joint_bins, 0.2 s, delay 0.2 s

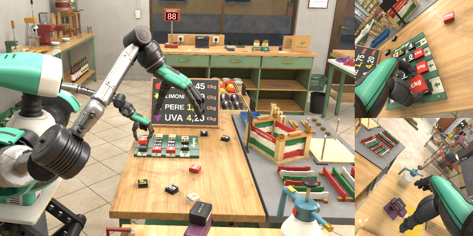R joints 123 35 -66 83 -101 106 -136, 515 -153 462, 0 0 -100, 100 0 0, 96, tips 15 -12 123, 21 106 124, 4 106 125, -13 107 122, -28 104 102. L joints 78 123 -86 122 81 -38 17, 340 528 82, 1 1 -100, -98 -21 -1, 39, tips 15 -18 124, 23 -71 125, 6 -72 125, -10 -42 56, -22 -42 51. Torso joints 249. Base. Camera 524 -1048 775, -1 94 -35, 100 2 2

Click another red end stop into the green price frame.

128 128 128 128 128 128 128 255 128 128 128 128 128 128 128 128 128 128 128 128 128 128 128 128 127 127 129 134 129 117 64 128 128 128 128 128 128 128 128 128 128 128 128 128 128 128 128 128 128 128
